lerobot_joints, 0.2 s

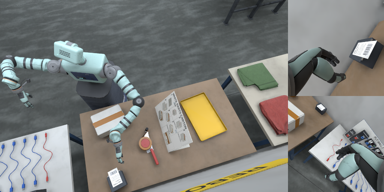R joints 66 103 -25 123 141 -100 56, 378 -302 392, -16 -6 -98, 91 36 -18, 59, tips 13 8 105, 17 87 105, 4 73 106. L joints 58 62 -54 87 36 -70 86, 666 384 167, 34 30 -89, -89 -21 -41, 32, tips 13 -17 105, 18 -61 105, 3 -62 105. Torso joints 239. Base. Camera 755 587 1480, -42 -7 -90, -13 99 -2
{"right_j1.pos": 66.3, "right_j2.pos": 103.4, "right_j3.pos": -25.0, "right_j4.pos": 122.8, "right_j5.pos": 140.6, "right_j6.pos": -99.6, "right_j7.pos": 55.6, "right_grip.pos": 74, "right_thumb_x.pos": 12.8, "right_thumb_y.pos": 8.3, "right_thumb_z.pos": 104.6, "right_index_x.pos": 17.5, "right_index_y.pos": 87.2, "right_index_z.pos": 104.9, "right_middle_x.pos": 3.8, "right_middle_y.pos": 73.1, "right_middle_z.pos": 105.6, "left_j1.pos": 58.2, "left_j2.pos": 62.4, "left_j3.pos": -53.7, "left_j4.pos": 86.7, "left_j5.pos": 35.9, "left_j6.pos": -70.1, "left_j7.pos": 86.0, "left_grip.pos": 40, "left_thumb_x.pos": 12.6, "left_thumb_y.pos": -16.7, "left_thumb_z.pos": 104.6, "left_index_x.pos": 17.8, "left_index_y.pos": -61.4, "left_index_z.pos": 105.3, "left_middle_x.pos": 3.5, "left_middle_y.pos": -62.0, "left_middle_z.pos": 105.4, "t1.pos": 238.9, "forward.pos": 0.0, "left.pos": 0.0, "turn_left.pos": 0.0}

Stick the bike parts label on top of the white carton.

{"right_j1.pos": 66.0, "right_j2.pos": 103.6, "right_j3.pos": -25.0, "right_j4.pos": 122.9, "right_j5.pos": 140.5, "right_j6.pos": -99.2, "right_j7.pos": 55.4, "right_grip.pos": 66, "right_thumb_x.pos": 12.8, "right_thumb_y.pos": 12.3, "right_thumb_z.pos": 104.6, "right_index_x.pos": 17.4, "right_index_y.pos": 87.4, "right_index_z.pos": 105.0, "right_middle_x.pos": 3.7, "right_middle_y.pos": 68.1, "right_middle_z.pos": 105.6, "left_j1.pos": 60.6, "left_j2.pos": 52.5, "left_j3.pos": -52.9, "left_j4.pos": 81.9, "left_j5.pos": 31.7, "left_j6.pos": -79.9, "left_j7.pos": 97.3, "left_grip.pos": 40, "left_thumb_x.pos": 12.4, "left_thumb_y.pos": -16.5, "left_thumb_z.pos": 104.8, "left_index_x.pos": 17.9, "left_index_y.pos": -61.3, "left_index_z.pos": 105.3, "left_middle_x.pos": 3.4, "left_middle_y.pos": -62.6, "left_middle_z.pos": 105.4, "t1.pos": 239.7, "forward.pos": 0.1, "left.pos": 0.0, "turn_left.pos": 0.0}
